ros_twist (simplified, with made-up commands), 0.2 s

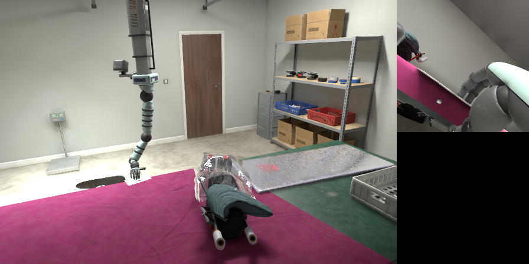R -58 388 -14, -43 70 -57, -30 48 82, 45, tips 15 18 124, 23 77 125, 5 77 125, -13 76 122, -34 77 109. Base. Camera -1089 2018 967, 28 -91 -31, -96 -28 -4

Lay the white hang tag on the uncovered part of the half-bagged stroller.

twist: {linear: {x: -0.003, y: -0.001, z: 0.013}, angular: {x: 0.00, y: -0.01, z: -0.01}}
gripper: {position: 0.040}
thumb: {thumb_x: 0.000, thumb_y: 0.005, thumb_z: 0.000}
index: {index_x: 0.000, index_y: -0.006, index_z: 0.003}
middle: {middle_x: 0.000, middle_y: 0.000, middle_z: 0.000}
ring: {ring_x: 0.001, ring_y: -0.012, ring_z: 0.000}
little: {little_x: 0.000, little_y: -0.006, little_z: 0.000}
cmd_vel: {linear: {x: 0.000, y: 0.000}, angular: {z: 0.00}}
